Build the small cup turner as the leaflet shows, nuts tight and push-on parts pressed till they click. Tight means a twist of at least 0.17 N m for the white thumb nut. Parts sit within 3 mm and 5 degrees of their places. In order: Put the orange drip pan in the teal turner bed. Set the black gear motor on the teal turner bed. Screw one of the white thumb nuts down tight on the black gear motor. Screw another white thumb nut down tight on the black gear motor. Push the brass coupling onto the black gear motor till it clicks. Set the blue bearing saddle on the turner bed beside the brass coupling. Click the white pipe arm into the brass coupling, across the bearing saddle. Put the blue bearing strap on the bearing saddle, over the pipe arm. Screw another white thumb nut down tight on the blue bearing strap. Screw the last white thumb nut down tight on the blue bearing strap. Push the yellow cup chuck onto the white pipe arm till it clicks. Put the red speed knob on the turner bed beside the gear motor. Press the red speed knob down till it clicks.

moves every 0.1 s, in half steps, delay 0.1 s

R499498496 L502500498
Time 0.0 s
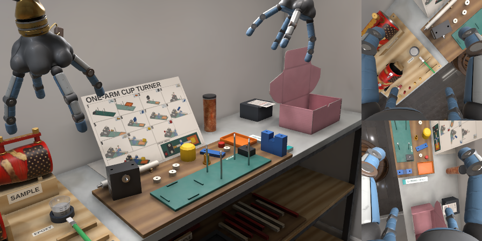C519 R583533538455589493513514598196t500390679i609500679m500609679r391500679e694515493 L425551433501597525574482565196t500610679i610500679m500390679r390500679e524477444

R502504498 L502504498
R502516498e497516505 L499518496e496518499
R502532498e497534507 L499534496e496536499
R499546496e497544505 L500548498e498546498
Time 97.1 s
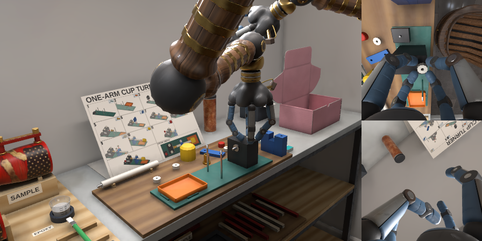C519 R548532557433558547453418533018t500534621i571516684m500572679r423500679e696515512 L550598493500600500600500498033t500526678i526500679m500474678r474500679e497535403

L502498498500394502500e565538478
L502500498500428502500
L500500498502472502500
hold
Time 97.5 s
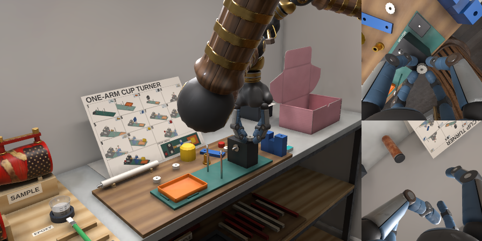C519 R548532557433558547453418533018t500534621i571516684m500572679r423500679e695515512 L550598493500600499582501557033t500526678i526500679m500474678r474500679e510543398

hold
L501498496500506500500i499500500r502500500
L501498496500512500500t500496501i495500500m500504501r506500500
L500498498500516500500
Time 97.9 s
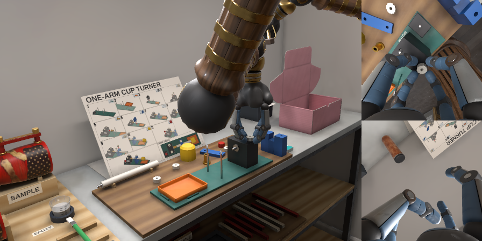C519 R548533557433558547453418533018t500534622i571516684m500572679r423500679e695515512 L550599493500600500583501555032t500526678i526500679m500474678r475500679e510544398

L500498498500524500500t500495500i496500500m500505500e478488513
L500498498500556500500t500497499i496500499m500504498r505500498
L498498498500590500500t500494496i491500495m500509495r511500494e440462527
L498498498500606500500t500499500i499500500m500502500r501499499
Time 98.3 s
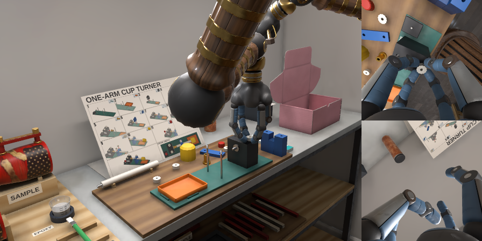C519 R548532557433558547453418533018t500534621i571516684m500572679r423500679e695515512 L550598493499600500597501525023t500520679i521500679m500478679r479501679e505541400

L498498498500608500500e434446536
L500496498498608498500t500498499i496500498m501504498r506498497
L498498498498608498500t500493496i489500494m501511493r514497493e443438540
L498498498500608498500t500492495i488500493m501512493r514500493
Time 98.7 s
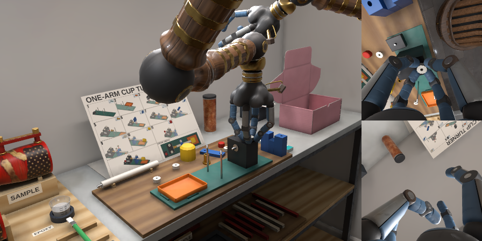C519 R548532557433558547453418533019t500534622i571516684m500572679r423500679e695515512 L550599493499600500579501439020t500520678i519500678m499480678r480501678e489527409

L500498498500608498500t500493496i490500495m500509495r512500494e453436540
L500496498500608498500t500492496i488500494m500510495r513500494
L500496498498608500500t500491495i486500492m501513493r516500492e464436544
L500496498498608500500t500490495i485501492m501514493r517500491
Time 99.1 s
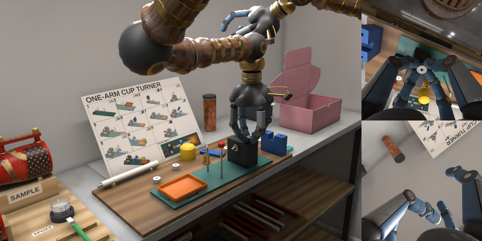C519 R548533557433558547453418533018t500534621i571516684m500572679r423500679e696515511 L550599493499600500510500400019t500519678i519499678m499481677r480502678e480514417

L500496498498608498500m501513493r516500491e474436542
L498496498500608498500t500491495i486501492
L498496498500606498500i487501493m501512494r515500492e484438540
L500496498500604500500
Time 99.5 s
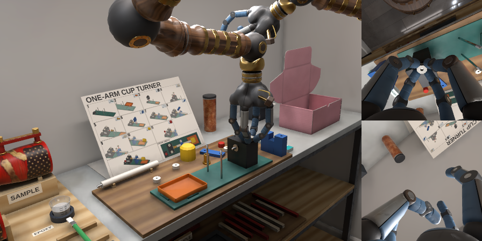C519 R548533557433558547453418533018t500534622i571516684m500572679r423500679e696515512 L550599493499600500442500418019t500519678i519500678m499481677r481502678e476504424

L500496498500604500500t500492496m501511495r514500493
L500496498498602500500e496444538
L500496498498602500500i488501494m501510495r513500493
L500496500498602500500i489501494r513501493e501446536
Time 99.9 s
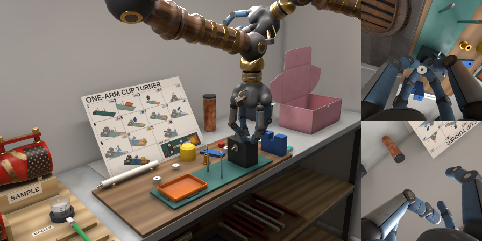C519 R548533557433558547453418533018t500534621i571516684m500572679r423500679e696515512 L550599493499600500402499483019t500520678i519500678m499481678r480502678e474492432

L500496498500602498500t500493496i490501495m501508495r512501494
L500496498500602498500m501508496r511501495e506452531
L500496498500602500500m501507496
L500496498500602500500m501508496r511500494
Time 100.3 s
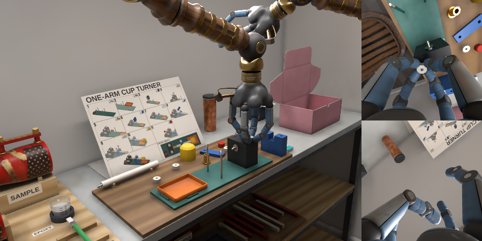C519 R548532557433558547453418533018t500534621i571516684m500572679r423500679e696515511 L550599493499600500423499564020t500520678i519499678m499480678r481503678e475478440

L500496498500602500500i489502494e512456530
L500498498498602500500
L500496498498602500500
L500496498500602500500t500492496i488502494m501509495r513501494e515460525
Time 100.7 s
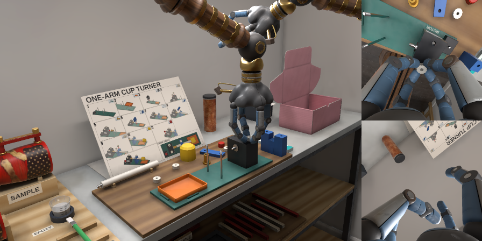C519 R548533557433558547453418533018t500534622i571516684m500572679r423500679e696515512 L550599493499600500480500598020t500519678i519499678m499480678r481503678e477471445

L500496498500600500500i487502493m501510495r513501493
L500496498500598500500
L500496498500598500500i488502494m501509495e517466521
L500496498500590500500
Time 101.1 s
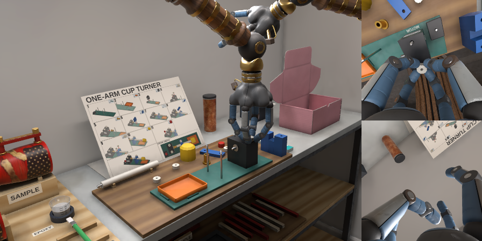C519 R548533557433558547453418533018t500534621i571516684m500572679r423500679e696515512 L550599493499600500561500580020t500519678i519499678m499480678r480503678e481462451

L500496498500556500500
L500496498500520500500t500493496i489502494m502508496r512501494
hold
Li490502494m502507496
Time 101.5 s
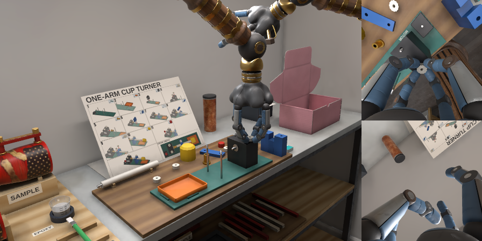C519 R548532557433558547453418533018t500534622i571516684m500572679r423500679e696515512 L550599493499600500579501562020t500519678i519499678m499480678r480503679e483460453

Lt500495497i492502496m501505497r509501495
L502496498500494500500t500498499i497501499m500502499r503500499
L501496496500484500500t500501500i501500500m500499500r499500500
L501498496500452500500t500501500i501500500m500499500e494514493
L501498496500420500500t500502500i502500500m500499500r498501500
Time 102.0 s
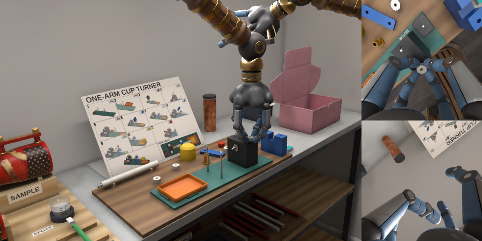C519 R548533557433558547453418533018t500534621i571516684m500572679r423500679e696515512 L550598493499600500572501570023t500521678i521500679m499479678r479502679e482461452

L499498496502404500500t500502500m500498500r498501500
L499500496502402500500t500503500i503499499m500497499r497500500e486532480
L501500496502402500500t500503500r496499500
L500500498500400502500i503500500m500498500
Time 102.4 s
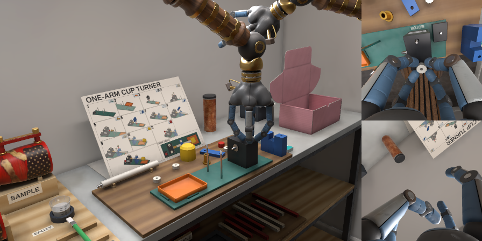C519 R548532557433558547453418533018t500534621i571516684m500572679r423500679e696515511 L550598493500600500509500600028t500523678i523499678m499476678r476503679e478468447

L502500498500400500500t500502501r498498500
L499498496500402500500i502501501m501499501e489538476
L499498496502402502500
L502498498502398502500
